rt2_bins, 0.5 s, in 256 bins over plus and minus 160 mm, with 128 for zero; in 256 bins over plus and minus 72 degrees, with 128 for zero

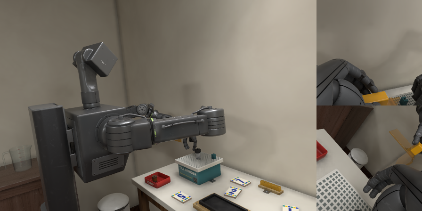R 532 28 937, 0 0 -100, -16 99 0, 31, tips 17 21 104, 20 64 105, 5 65 105, -8 34 55, -18 33 50. L 539 181 1023, 1 -74 -67, -100 0 0, 11, tips 12 -27 104, 20 -51 105, 5 -51 106, -9 -36 47, -18 -35 43. Base. Camera -195 -845 1321, 53 84 -13, 83 -54 -10

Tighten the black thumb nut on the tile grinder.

0 124 98 128 127 128 134 136 127 124 128 128 128 128 128 128 128 128 128 128 128 128 128 128 128 128 128 128 128 255 128 128 128 128 128 128 128 128 128 128 128 128 128 128 128 128 128 128
